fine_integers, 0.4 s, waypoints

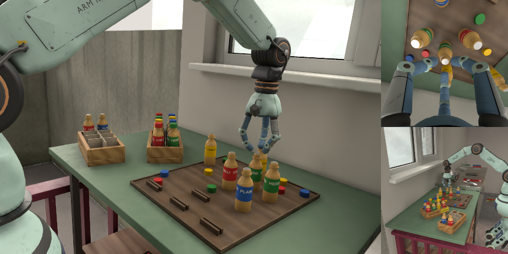R 579 -111 139, 0 0 -100, 26 97 0, 30, tips 0 -23 146, 19 11 147, -20 11 147. Base. Camera -105 -475 382, 71 65 -26, 68 -73 6
57923,-11074,13929,-4075,-31133,30,2956,0,-2311,14633,1948,1119,14679,-1971,1137,14657,0,0,0

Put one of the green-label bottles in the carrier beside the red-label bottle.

57914,-10968,13214,-3959,-31166,44,2031,0,-1911,14634,1448,819,14679,-1571,937,14657,7,14,1
